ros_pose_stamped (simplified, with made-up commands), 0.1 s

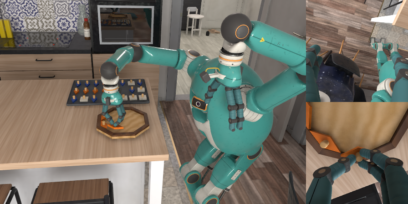R 561 5 67, -4 6 -100, -81 58 6, 4, tips 0 -10 146, 12 13 146, -12 9 147. L 336 425 321, 0 0 -100, 0 -100 0, 126, tips 0 75 145, 12 -74 147, -12 -74 147. Base. Camera 752 968 702, -31 -82 -48, -94 34 3
right_pose: {position: {x: 0.5606, y: 0.0054, z: 0.0668}, orientation: {x: 0.457, y: -0.889, z: -0.034, w: 0.003}}
right_gripper: {position: 0.0038}
right_thumb: {thumb_x: 0.0000, thumb_y: -0.0099, thumb_z: 0.1456}
right_index: {index_x: 0.0115, index_y: 0.0127, index_z: 0.1465}
right_middle: {middle_x: -0.0115, middle_y: 0.0093, middle_z: 0.1465}
left_pose: {position: {x: 0.3359, y: 0.4248, z: 0.3211}, orientation: {x: 1.000, y: 0.000, z: 0.000, w: 0.000}}
left_gripper: {position: 0.1261}
left_thumb: {thumb_x: 0.0000, thumb_y: 0.0751, thumb_z: 0.1454}
left_index: {index_x: 0.0115, index_y: -0.0741, index_z: 0.1465}
left_middle: {middle_x: -0.0115, middle_y: -0.0741, middle_z: 0.1465}
base: {forward: 0.0000, left: 0.0000, turn_left: 0.000}

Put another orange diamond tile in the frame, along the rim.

right_pose: {position: {x: 0.5614, y: 0.0049, z: 0.0568}, orientation: {x: 0.457, y: -0.889, z: -0.037, w: 0.001}}
right_gripper: {position: 0.0000}
right_thumb: {thumb_x: 0.0000, thumb_y: -0.0081, thumb_z: 0.1448}
right_index: {index_x: 0.0115, index_y: 0.0108, index_z: 0.1457}
right_middle: {middle_x: -0.0115, middle_y: 0.0084, middle_z: 0.1464}
left_pose: {position: {x: 0.3359, y: 0.4250, z: 0.3211}, orientation: {x: 1.000, y: 0.000, z: 0.000, w: 0.000}}
base: {forward: -0.0001, left: -0.0002, turn_left: 0.000}
